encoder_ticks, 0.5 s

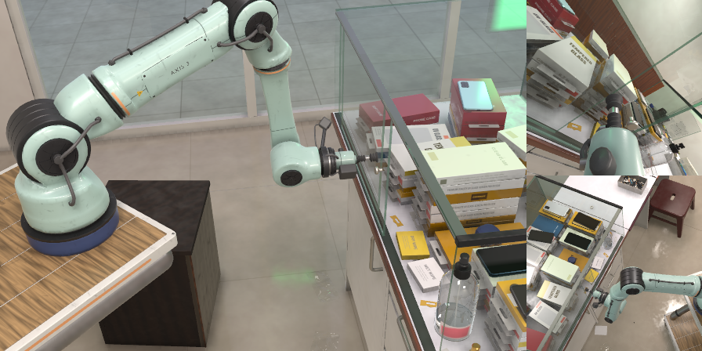R joints 20 67 9 102 28 -83 103, 849 -362 923, 71 -71 0, -31 -31 90, 0. Camera -171 -941 1693, 61 55 -57, 64 -77 -6
2280,2808,2151,3207,2368,1098,3222,0

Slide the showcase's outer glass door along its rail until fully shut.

2370,2800,2087,3291,2258,1065,3316,0
